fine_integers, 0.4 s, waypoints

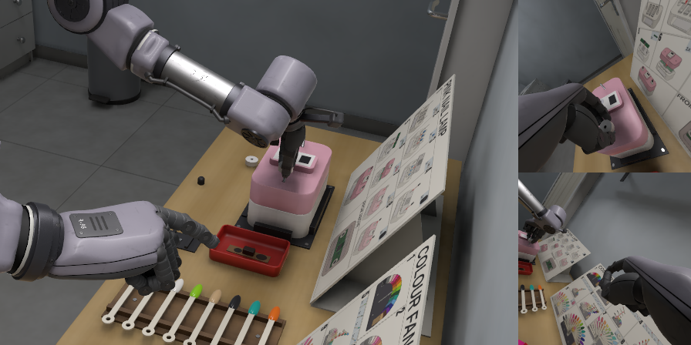R 329 -200 293, 35 33 -88, 64 60 48, 0, tips 32 78 95, 26 110 122, 5 41 64, -11 37 59, -27 36 54. L 330 328 136, 0 0 -100, 19 -98 0, 18, tips 15 -30 124, 22 -62 125, 5 -63 125, -12 -43 56, -28 -40 50. Base. Camera 539 -686 759, -21 82 -53, 95 30 10
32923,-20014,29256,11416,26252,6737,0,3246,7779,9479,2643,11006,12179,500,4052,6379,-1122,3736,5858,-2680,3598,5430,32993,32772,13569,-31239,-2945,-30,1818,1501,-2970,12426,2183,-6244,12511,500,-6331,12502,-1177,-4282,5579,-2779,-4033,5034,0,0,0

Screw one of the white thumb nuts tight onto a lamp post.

32920,-20016,29255,11416,26253,6736,0,3244,7862,9474,2673,11018,12174,500,4054,6370,-1112,3717,5836,-2673,3602,5423,32979,32760,13370,-31064,-4854,66,425,1801,-5670,11426,2084,-4753,12010,500,-5145,12015,-1156,-4194,5573,-2735,-3949,5120,2,17,1
